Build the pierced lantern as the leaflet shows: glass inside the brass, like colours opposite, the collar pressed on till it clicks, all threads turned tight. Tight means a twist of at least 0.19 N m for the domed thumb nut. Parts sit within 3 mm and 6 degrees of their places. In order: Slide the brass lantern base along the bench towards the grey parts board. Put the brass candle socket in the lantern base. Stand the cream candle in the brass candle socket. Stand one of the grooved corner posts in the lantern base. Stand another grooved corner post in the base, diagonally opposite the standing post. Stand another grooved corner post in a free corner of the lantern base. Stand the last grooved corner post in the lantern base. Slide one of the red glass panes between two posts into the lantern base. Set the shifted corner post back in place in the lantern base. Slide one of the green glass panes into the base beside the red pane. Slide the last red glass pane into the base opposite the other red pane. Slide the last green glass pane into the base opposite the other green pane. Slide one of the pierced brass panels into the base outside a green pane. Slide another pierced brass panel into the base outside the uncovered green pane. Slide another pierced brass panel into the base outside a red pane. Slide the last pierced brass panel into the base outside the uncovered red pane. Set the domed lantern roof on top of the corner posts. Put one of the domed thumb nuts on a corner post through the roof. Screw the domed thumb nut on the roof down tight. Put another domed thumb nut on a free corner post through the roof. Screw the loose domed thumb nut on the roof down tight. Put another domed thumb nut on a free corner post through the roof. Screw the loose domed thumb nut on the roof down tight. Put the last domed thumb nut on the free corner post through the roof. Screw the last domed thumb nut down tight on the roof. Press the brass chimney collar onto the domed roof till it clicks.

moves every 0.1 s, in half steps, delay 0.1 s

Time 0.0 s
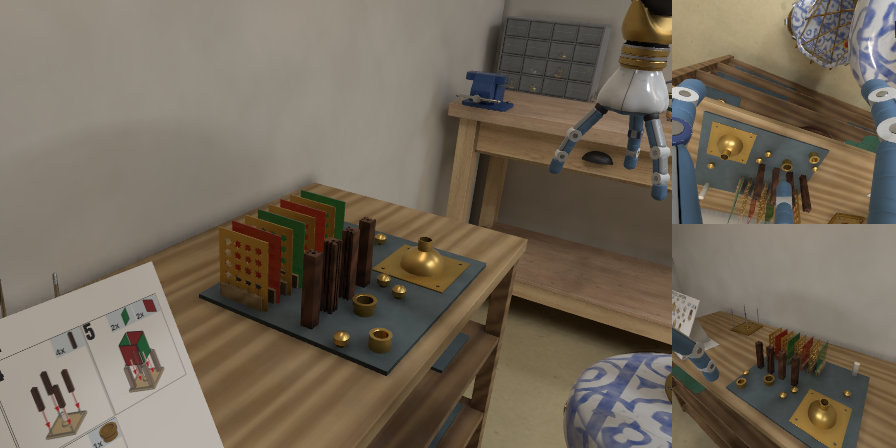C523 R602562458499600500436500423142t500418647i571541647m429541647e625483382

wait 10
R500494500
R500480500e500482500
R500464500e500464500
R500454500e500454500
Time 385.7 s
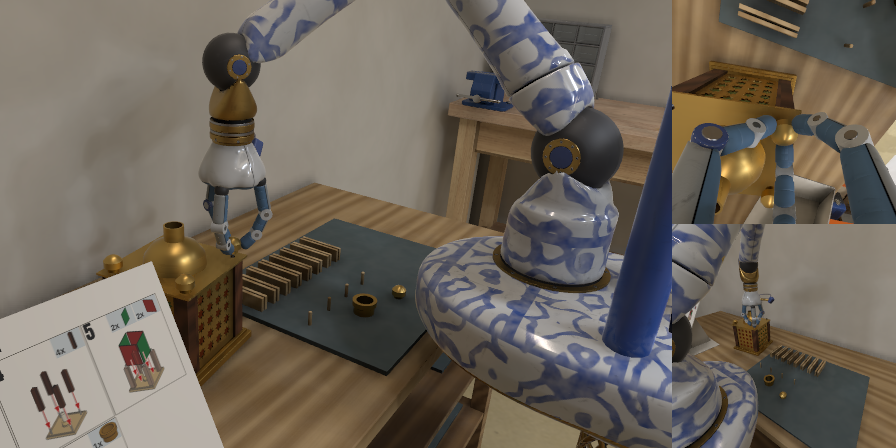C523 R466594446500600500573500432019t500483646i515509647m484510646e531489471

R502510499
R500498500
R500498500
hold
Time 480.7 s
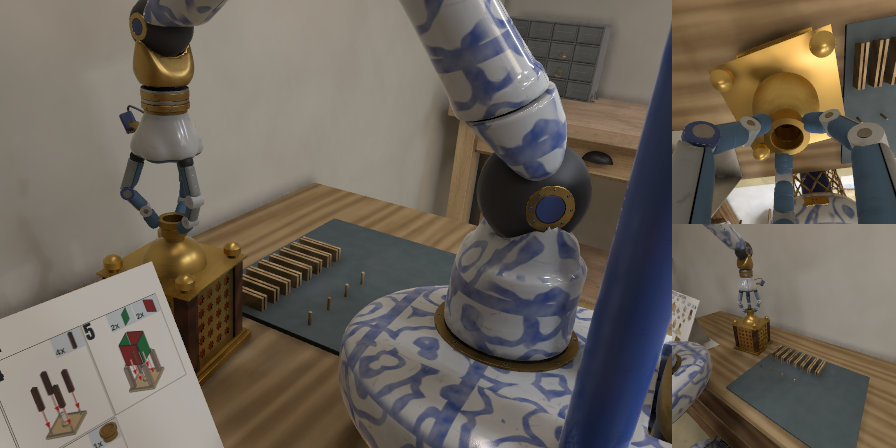C523 R445583438499600500594501533033t500479645i521515645m477513645e505480399

R500506500
R500512500t499538472i455470454m547474456
R500514500
R502512499
R501514502
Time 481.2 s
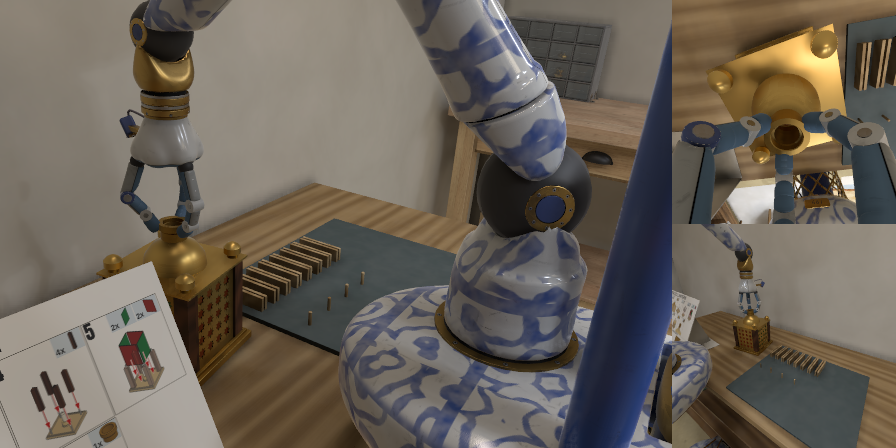C523 R445585438499600500594501533033t500479645i522514645m477513645e504481399

hold
Rt500539472i454472455
R500512500
hold
R502518499
R502524499
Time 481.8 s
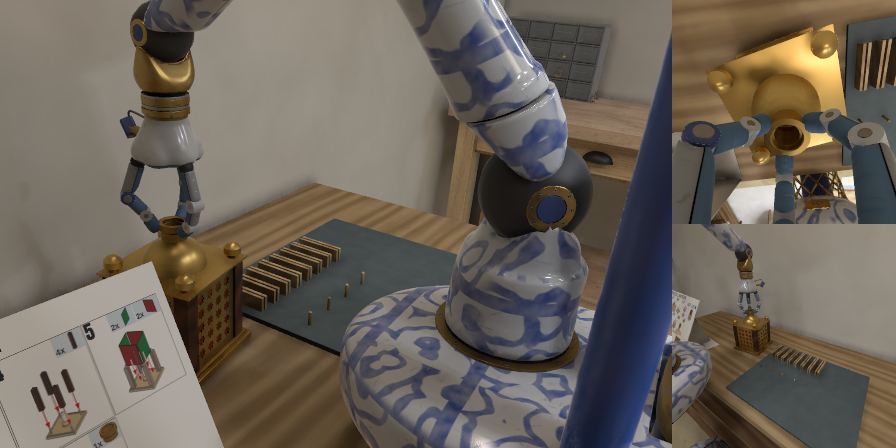C523 R445585438499600500594501533033t500479645i521515645m477514645e504481399

R500524500500500500500
hold
hold
R500514500
R500508500
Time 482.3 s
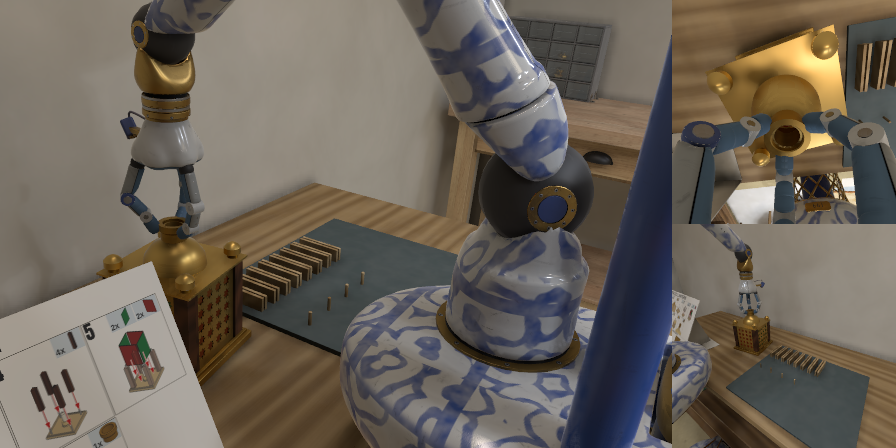C523 R445585438499600501594501533033t500479645i521515645m477514645e504481399

R500502500
R500498500
R500498500
hold
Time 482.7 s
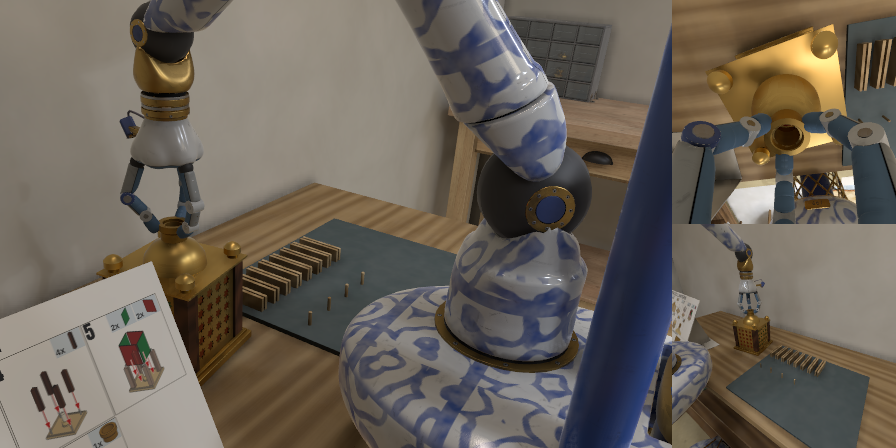C523 R445585438499600500594501533033t500479645i521515645m477514645e504481399

R500498500
hold
hold
R500496500
R500492500
R500498500
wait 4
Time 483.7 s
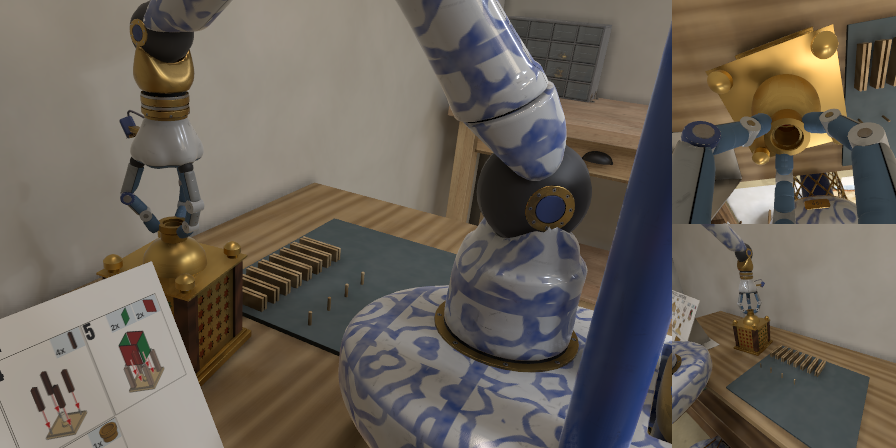C523 R445585438499600500594501533034t500479645i522515646m477514645e504481399

hold
R500500500t500534477i458474464m542475465
Rt500516493i479487490m521488490
Rt500499500i500500501m501500500
Rt500499500m500501500
Rt500499500i501500500m500501500
Rt500499499i501500499m500500499
Rt500496500i503501499m497501500
R500500500t500487500i509504499m491505500
Rt500488501i510504500m491505501
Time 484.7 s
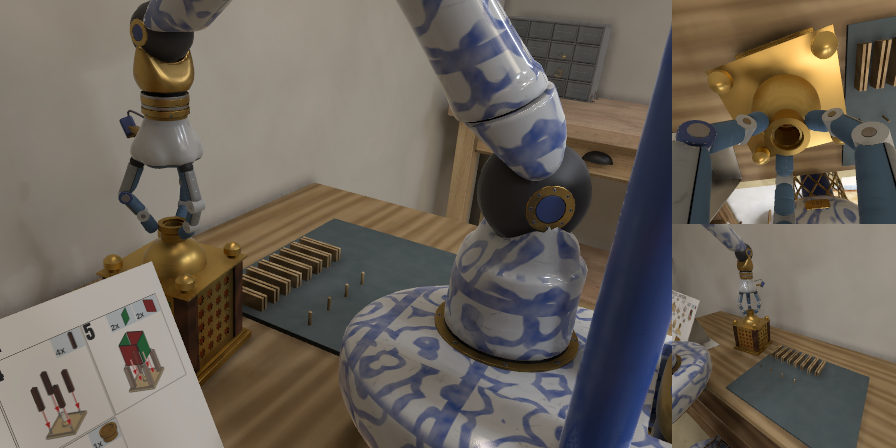C523 R445585438499600500594501533043t500473645i525517646m473516646e504481399

Rt500492501i506502501m495503501
hold
Rm501499500
R500498500
R500484500t500499500
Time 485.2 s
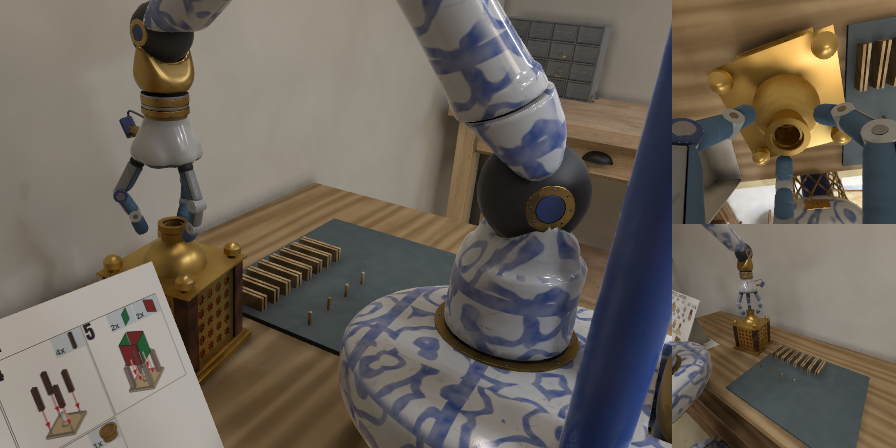C523 R445585438499600500594501533060t500463646i533520647m467519647e504481399

R500462500
R512440496
R527424489
R551424480
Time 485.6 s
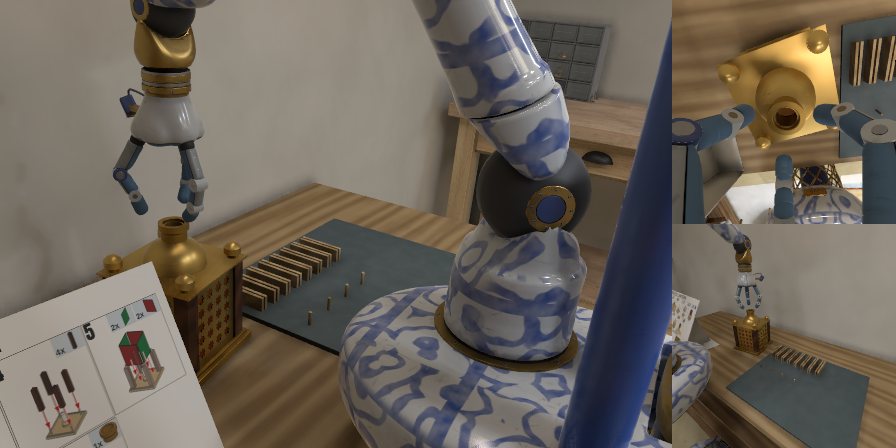C523 R448573437499600500594501533060t500462646i533520647m467519647e512476398

R573430472
R580440469
R576448470
R558464476
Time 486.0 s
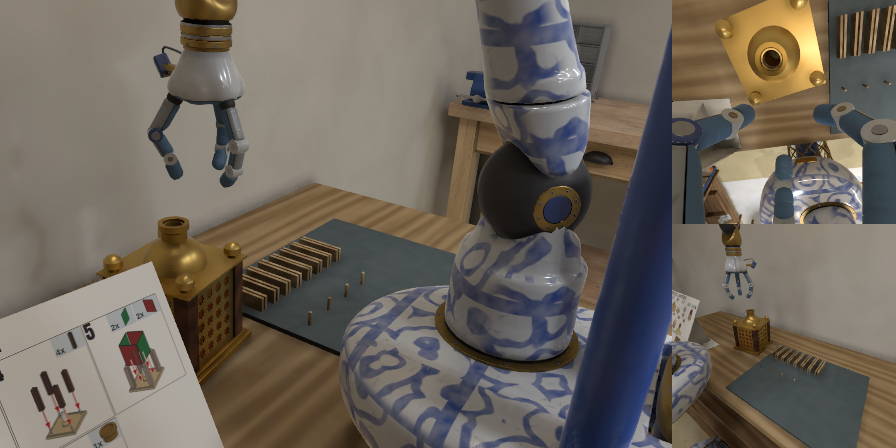C523 R463560431498600501594502533060t500462646i533520647m467519647e533468398

R537480485
R519494492
hold
hold
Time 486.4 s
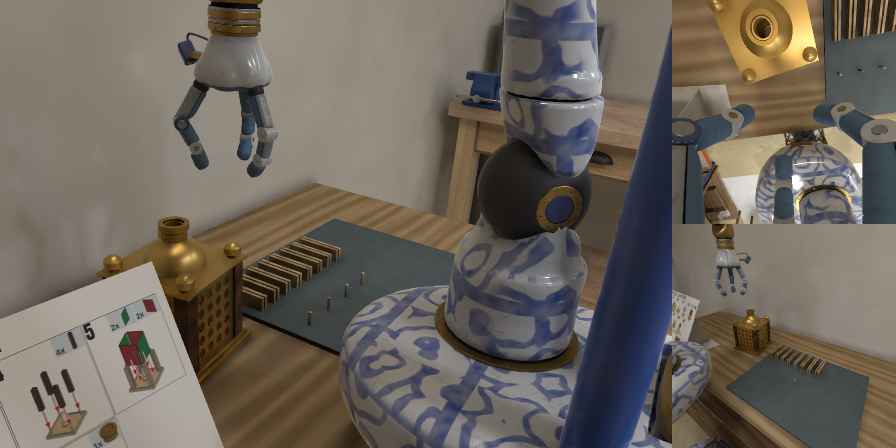C523 R469557429499600500594501533060t500462646i533520647m467519647e540467399

hold
hold
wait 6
R500498500
hold
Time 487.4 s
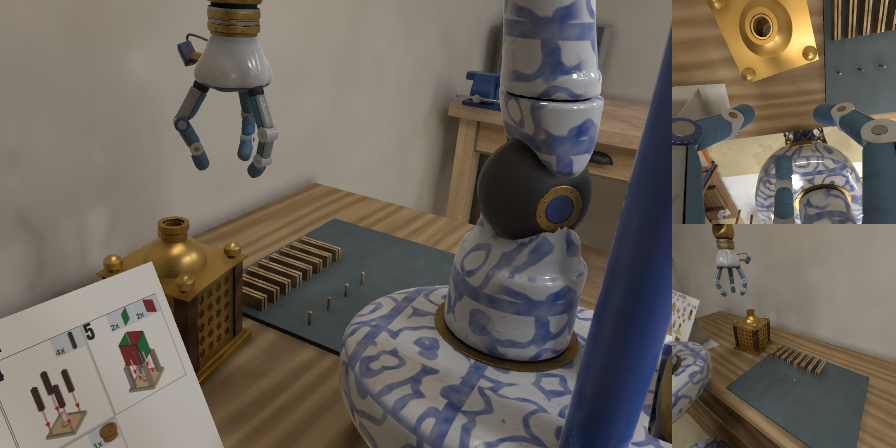C523 R468557429499600500594501533060t500462646i533520647m467519647e539467398

hold
hold
hold
hold
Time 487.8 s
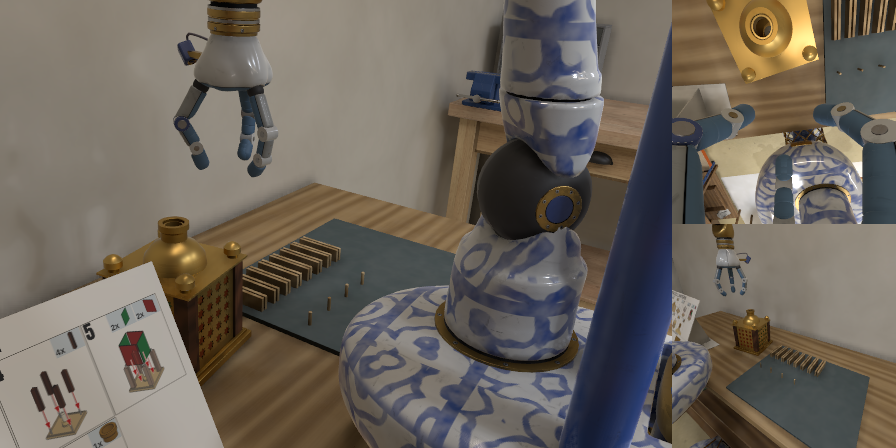C523 R468557429499600500594501533060t500462646i533520647m467519647e540467398

done
